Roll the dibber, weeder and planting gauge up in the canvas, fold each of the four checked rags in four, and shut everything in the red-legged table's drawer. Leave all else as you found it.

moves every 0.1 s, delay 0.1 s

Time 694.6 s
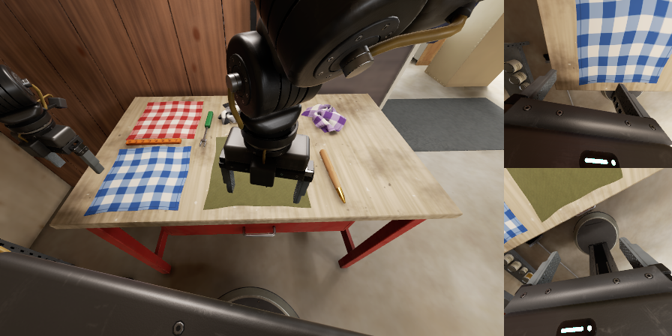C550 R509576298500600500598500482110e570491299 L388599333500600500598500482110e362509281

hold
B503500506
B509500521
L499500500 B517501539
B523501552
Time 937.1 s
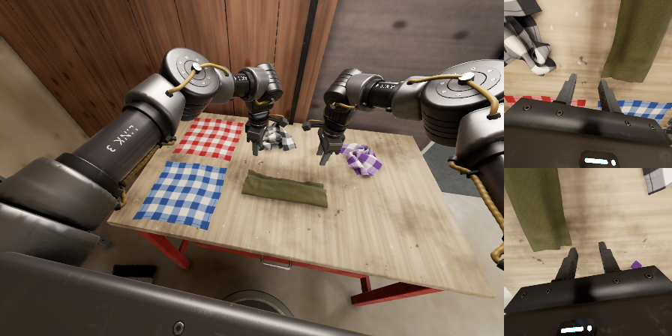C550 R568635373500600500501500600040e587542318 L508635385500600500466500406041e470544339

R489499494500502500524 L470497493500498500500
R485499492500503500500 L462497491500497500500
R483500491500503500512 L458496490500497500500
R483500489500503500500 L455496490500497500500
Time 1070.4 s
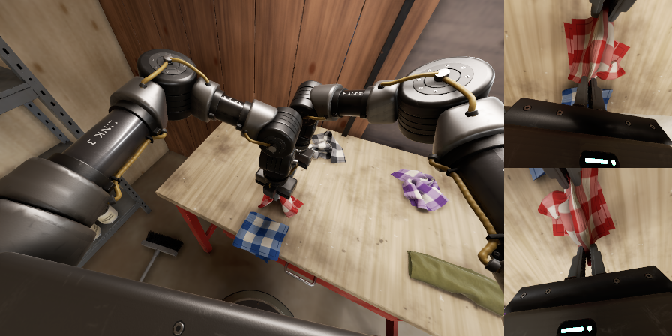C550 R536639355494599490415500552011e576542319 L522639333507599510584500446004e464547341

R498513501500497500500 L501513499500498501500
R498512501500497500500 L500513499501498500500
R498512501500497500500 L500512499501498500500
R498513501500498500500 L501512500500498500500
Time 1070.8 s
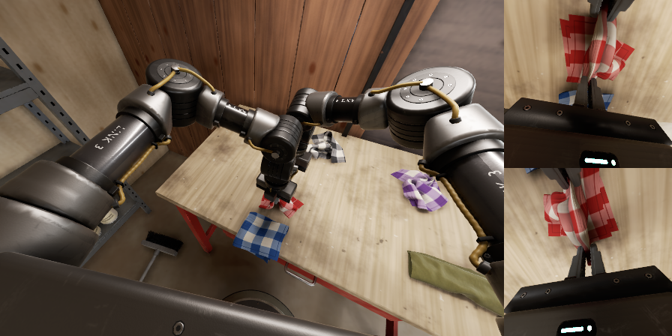C550 R535644356494599489413500549011e574546320 L523644333506599511585501448004e466551340

R499513501500497500500 L501512500500498500500
R499512501501497500500 L501513499
R499511500501498500500 L501512499500499500500
R499510500500498500500 L501509500500498500500
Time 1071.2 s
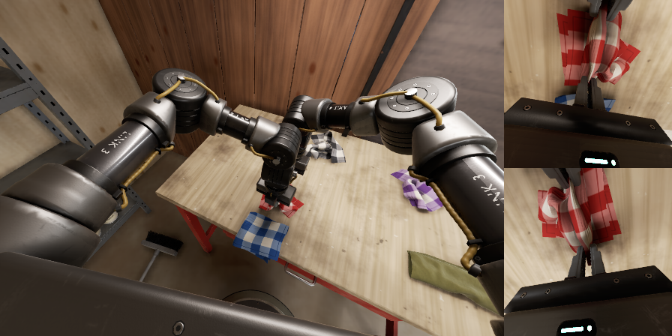C550 R535649356495599489411500546011e572550320 L523649333505599511587501450004e467555340

R500507500 L500507500
R500504501500499500500 L500504499
L500502499
hold
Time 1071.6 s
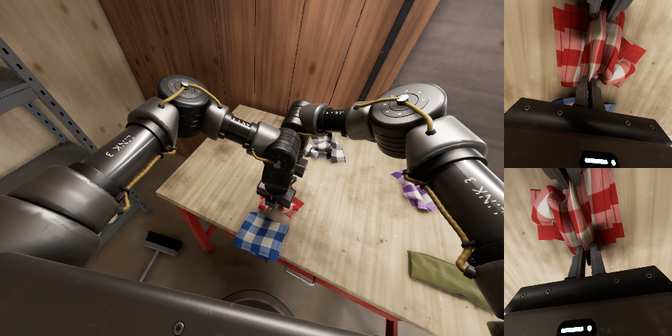C550 R535652356495599489410500544011e571552320 L523651333505599511588501452004e467557340

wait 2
R500500499500500500508 L500500500500500500510
R501499499 L501500500500500500505
R502499499500501500510 L501500499500499499515
R503499499500502500508 L502499499
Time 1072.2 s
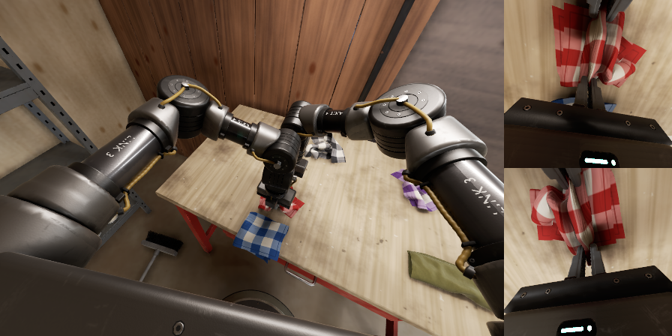C550 R535651356495599489410500544011e571551320 L524652333505599511588501452012e467557340

R503499499500502500517 L502499499499500500520
R503498499 L502498499499500500500
R503497498500501500517 L502497499500500500507
R504493498500502500500 L502493499
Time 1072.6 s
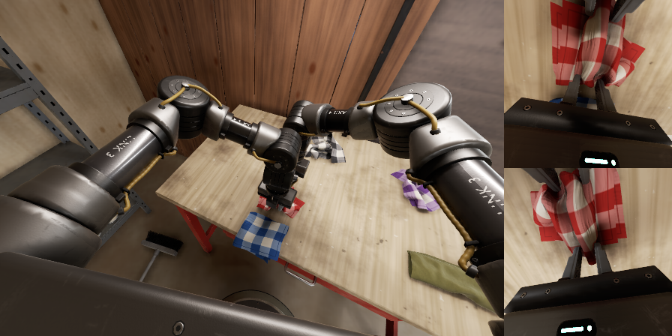C550 R536651356495599489411500546035e573551320 L524651332506599511588500452034e468557340

R504489497500502500505 L502489499500501500505
R505483497500503500500 L502483499500502500500
R505480496500505500505 L502480499500504500505e500481501
R505480497500507500500 L501480500500507500500
